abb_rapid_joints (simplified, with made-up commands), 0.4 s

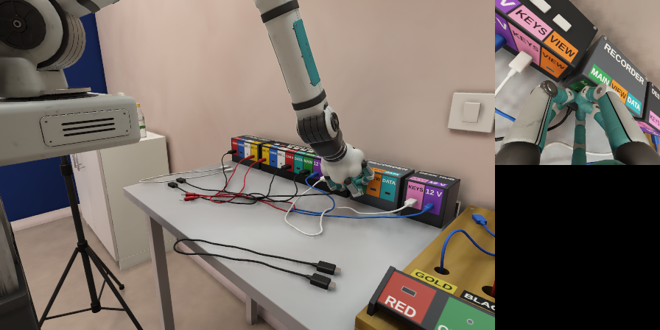R joints 28 53 105 -46 -28 128, 669 -233 62, 71 0 -71, -21 -96 -20, 10, tips 0 -12 140, 7 -3 138, 5 7 138, -6 17 142, -14 -13 142. Torso joints 807. Base. Camera -31 -608 350, 62 72 -29, 75 -66 -3
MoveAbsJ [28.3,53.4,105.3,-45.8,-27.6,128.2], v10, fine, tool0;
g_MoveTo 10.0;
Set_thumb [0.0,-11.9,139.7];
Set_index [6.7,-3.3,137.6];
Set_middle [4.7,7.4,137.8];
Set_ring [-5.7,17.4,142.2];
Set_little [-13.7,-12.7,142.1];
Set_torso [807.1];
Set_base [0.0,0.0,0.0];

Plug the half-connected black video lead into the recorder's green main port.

MoveAbsJ [27.6,54.6,102.4,-46.7,-26.7,129.9], v30, fine, tool0;
g_MoveTo 24.8;
Set_thumb [0.0,-19.6,143.3];
Set_index [17.0,-5.2,142.4];
Set_middle [8.8,14.2,142.2];
Set_ring [-9.5,13.1,141.7];
Set_little [-14.6,-4.6,141.8];
Set_base [0.1,0.0,0.0];
